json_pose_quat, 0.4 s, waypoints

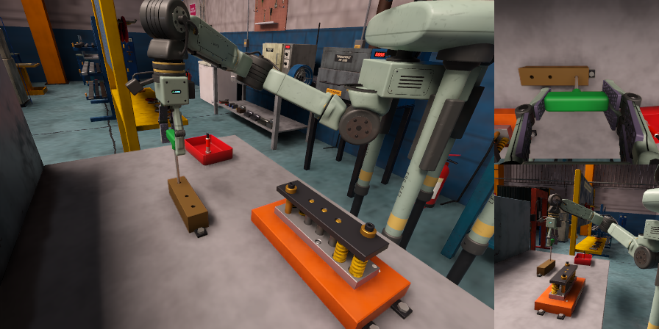R 711 235 154, 3 2 -100, 58 -82 0, 74. Base. Camera 497 738 364, 8 -89 -45, -99 -10 3
{"arm": {"position": [0.711, 0.235, 0.154], "rotation": [0.005, -0.953, -0.304, -0.015], "gripper": 0.074}, "base": [0.000, 0.000, 0.000]}

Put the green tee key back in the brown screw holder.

{"arm": {"position": [0.711, 0.235, 0.141], "rotation": [0.006, -0.952, -0.304, -0.015], "gripper": 0.062}}
